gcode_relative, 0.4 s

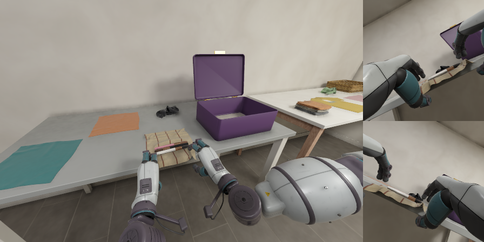R 676 -197 809, 81 16 -56, 57 1 82, 60, tips 21 18 153, 30 98 154, 6 99 155. L 668 -23 804, 82 -12 -56, -57 -1 -82, 60, tips 21 -18 153, 30 -98 155, 6 -99 154. Base. Head -16 28. Camera 277 -25 1215, 85 -24 -47, -28 -96 0

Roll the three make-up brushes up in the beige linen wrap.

T1 G91 G1 X10.4 Y0.4 Z-0.4 A0.0 B0.0 C0.0 S60.3
T2 G91 G1 X10.0 Y0.4 Z0.0 A0.0 B0.0 C0.0 S59.9
